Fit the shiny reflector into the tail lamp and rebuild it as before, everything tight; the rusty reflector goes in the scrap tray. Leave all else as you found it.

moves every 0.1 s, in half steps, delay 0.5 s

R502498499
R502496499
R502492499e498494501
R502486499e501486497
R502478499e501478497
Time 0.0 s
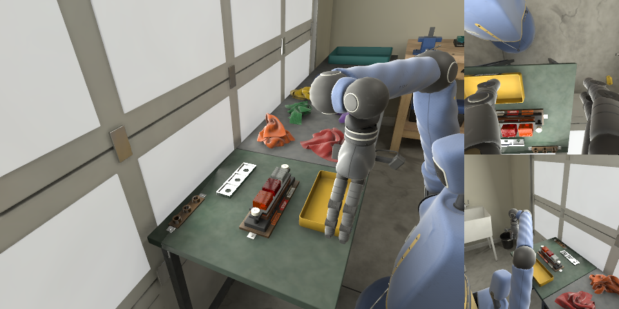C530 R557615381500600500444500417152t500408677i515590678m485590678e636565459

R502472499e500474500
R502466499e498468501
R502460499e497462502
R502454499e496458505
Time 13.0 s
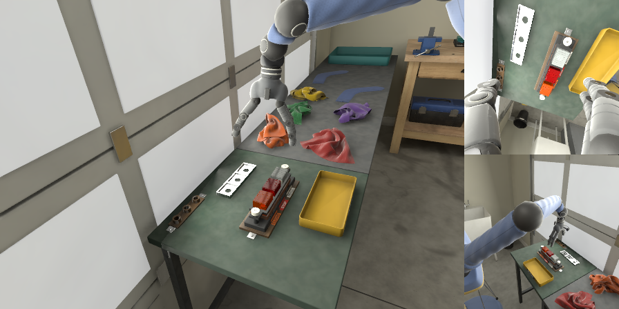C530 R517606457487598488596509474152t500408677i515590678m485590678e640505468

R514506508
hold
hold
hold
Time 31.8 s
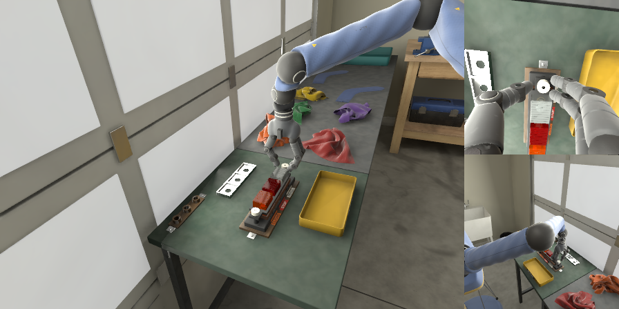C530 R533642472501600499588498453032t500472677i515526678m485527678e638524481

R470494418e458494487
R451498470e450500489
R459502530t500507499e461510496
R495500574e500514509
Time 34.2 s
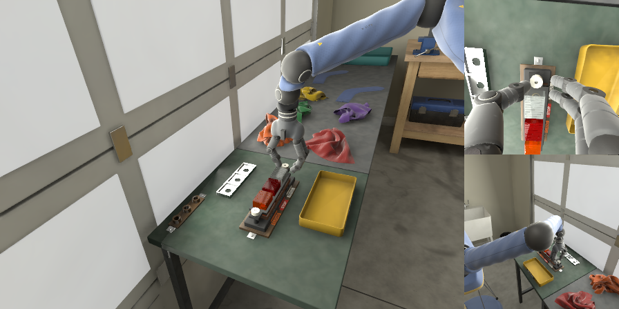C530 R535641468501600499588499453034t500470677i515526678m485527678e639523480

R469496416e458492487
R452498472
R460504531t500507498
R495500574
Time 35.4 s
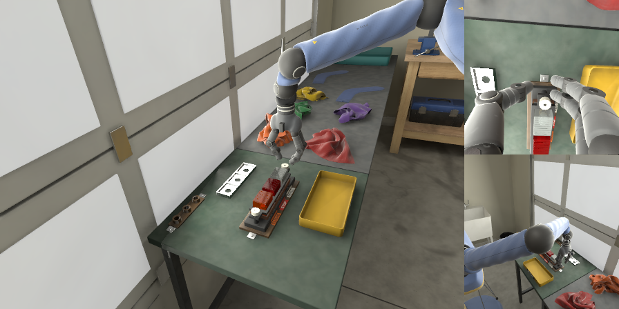C530 R538641480501600498588498453032t500472676i515526678m485527678e643524482

R498498508498482501500t500501500
hold
hold
hold
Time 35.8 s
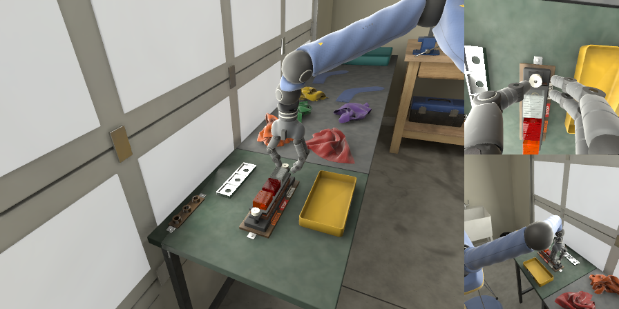C530 R535641467501600499590499456035t500469677i515526678m485527678e639522480

R499498498
hold
hold
R501498497502500499500t500505500i500494500m500494500
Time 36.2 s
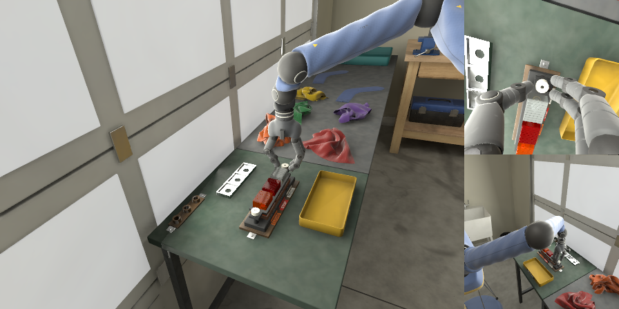C530 R534642471501600498595499469032t500472677i515526678m485527678e638522480

R500500500
R500500500502494499500t500505500i500494500m500494500
R501496497502488499500t500505500i500494500m500494500
R500492496500486500500t500505500i500494500m500494500
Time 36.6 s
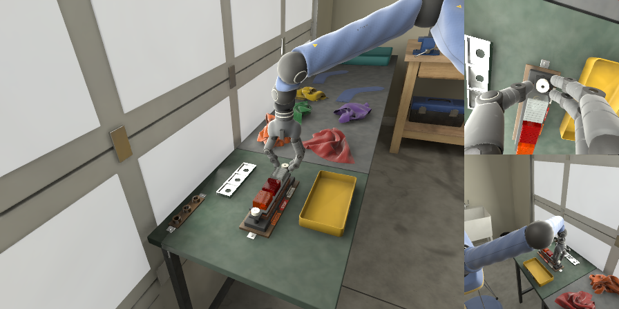C530 R534642471501600498595499469032t500472677i515526678m485527678e638522480

R500492496500486500500t500501500i500494500m500498500
R501494497500486500500t500503499i500498499m500497499
R501492497500488500500t500507497i500495497m500494497
R501492497500492500500t500510496i500494497m500493497
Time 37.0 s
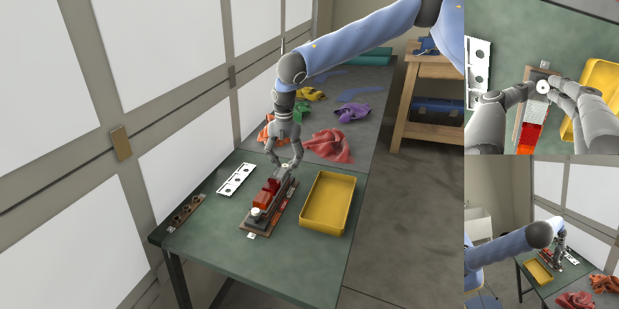C530 R534642471501600499595498470021t500477677i515521678m485521678e637522479

R501492497
R501486497
R501478497
R501468497i500494498
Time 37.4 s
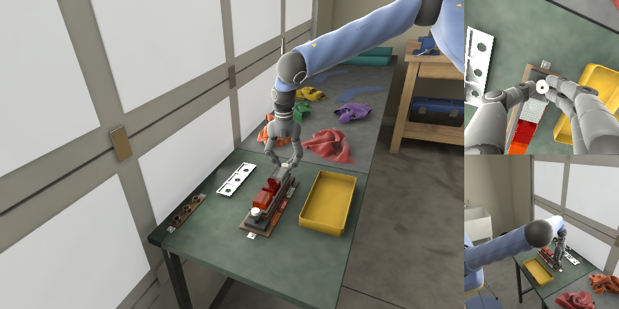C530 R534642471502600499598498481017t500478677i515517679m485519679e637521479

R501462493
R502462474500506500500e503482489
R502470451500514500500
R504484417502524499500
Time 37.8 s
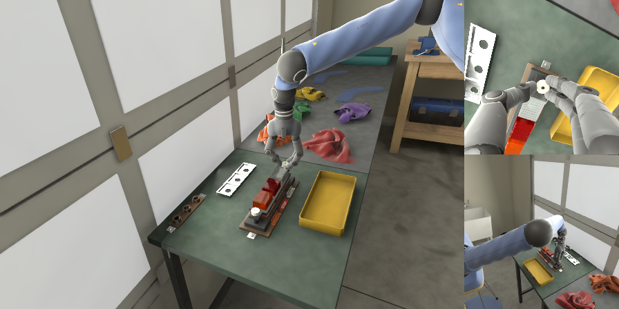C530 R534640471501600499599498484014t500480676i515517678m485517678e638520478

R508496390500532500500
R509506376500534500500t500510497i500493498m500493498e482502496
R510512373500536500500t500511496i500492497e473500492
R509516369498536501500t500511496i500491497m500492498e464504493
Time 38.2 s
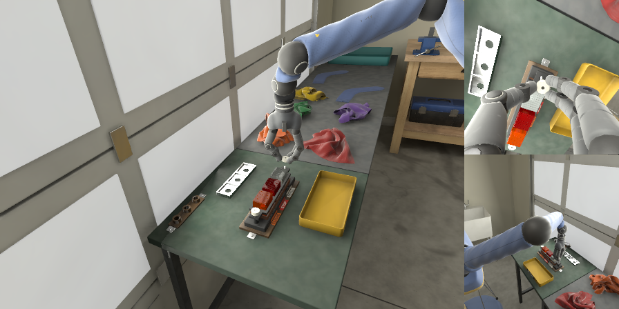C530 R534633469501600499598499482014t500480676i515517678m485517678e639517476

R509518369498538501500m500492497e457508492
R509522372498538501500e449510490
R509526372497536499500e441512485
R509528372497536499500e435514481
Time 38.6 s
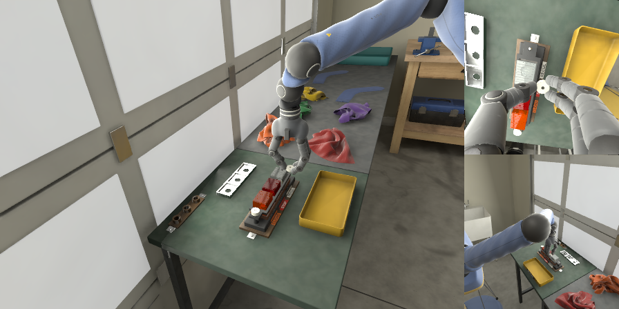C530 R535632448501600500593499462014t500481676i515517678m485517678e636516475

R509532372498536501500e428516478
R510540373498534501500e422520475
R508546379497532499500e415524472
R507552398497528499500e422530475
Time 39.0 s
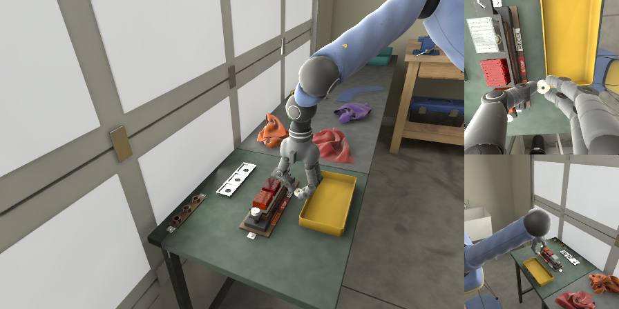C530 R537636421501600501579500438013t500481676i515517678m485516678e627515471

R505552422497522502500e434534480
R504546454498514501500
R502534478
R500522491
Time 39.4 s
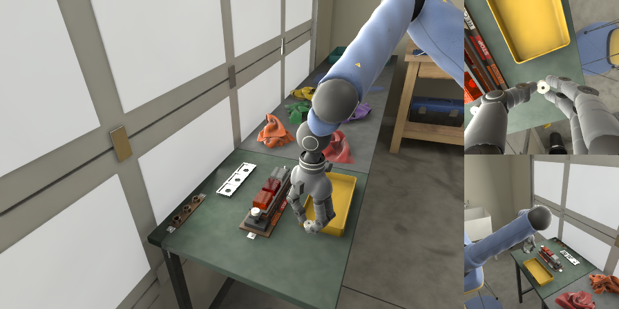C530 R539644394501600500560500420013t500481676i515517678m485516678e611517465

R501512497498500501500
R501506497
hold
hold
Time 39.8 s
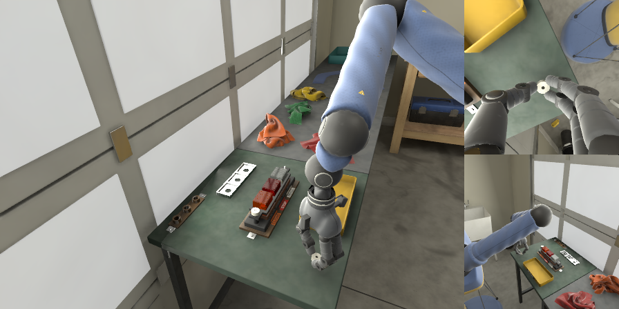C530 R540655378501600500546500411013t500481676i515517678m485516678e595522459

hold
Rt500508497i500493497m500495498
R502500499t500503499i500497499m500498499
Rt500499500i500501500m500501500
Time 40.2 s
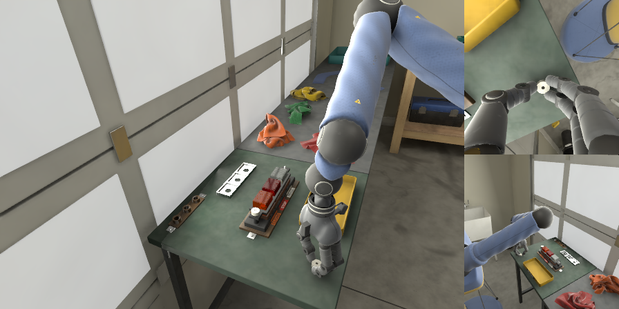C530 R540658377501600499545499411013t500481676i515517678m485516678e593525459

Rt500498500i500502500m500502500
Rt500497500i500503500m500503500
Rt500496500i500504500m500504500
Rt500493500i500509500m500508500
R501494497i500507500
R501480497t500495500i500505500
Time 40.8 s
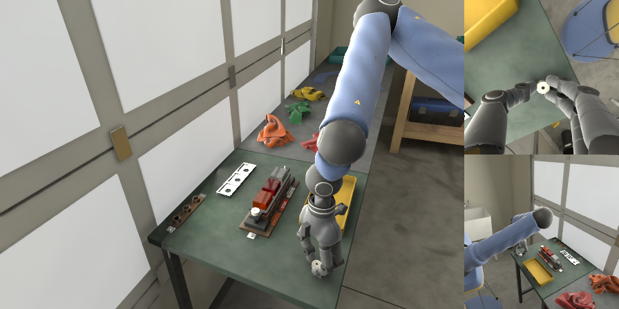C530 R540659377501600499545499411015t500480676i515517678m485517678e593525460

R497462499t500499500
R489440509500496500500e531468499
R478428522500488500500e540460498
R455424543500478500500e541464500
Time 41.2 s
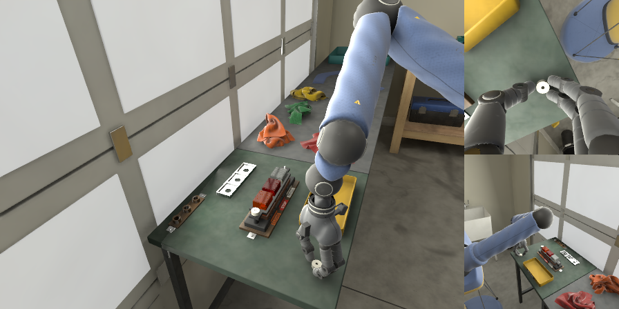C530 R540659377501600499545499411024t500475676i515522678m485522678e593525460

R435430564501470497500e532472500
R422440578501464497500i500499500e520478496
R417450581500460500500e511480491
R416462583503460501500e499486487
